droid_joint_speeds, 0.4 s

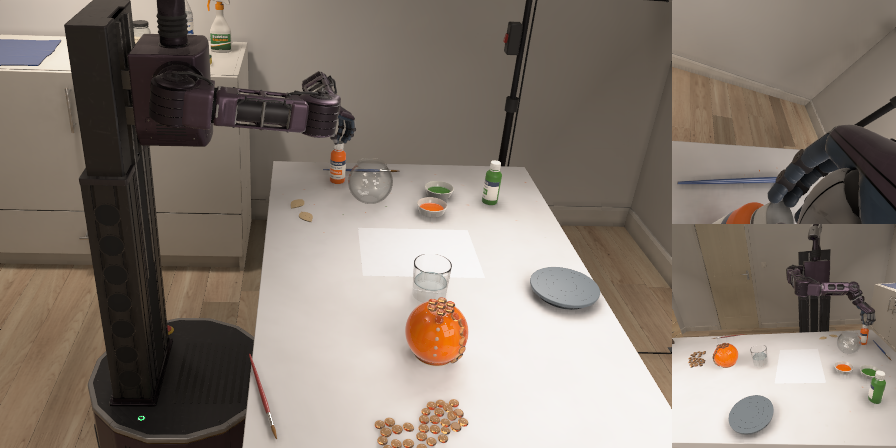R joints 82 -5 -95 91 50 -63 58, 430 230 887, 1 0 -100, 69 73 1, 12, tips 3 27 102, 17 48 103, 3 55 104, -11 48 102, -23 49 92. Torso joints 623. Camera 342 -1593 1658, 5 87 -50, 100 -3 4

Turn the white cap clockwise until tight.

[-0.07, -0.17, 0.03, -0.06, -0.23, -0.50, 0.65, 1.00, 0.000, 0.000, 0.000, 0.000, 0.000, 0.000, 0.000, 0.000, 0.000, 0.000, 0.000, 0.000, 0.000, 0.000, 0.000, 0.000]
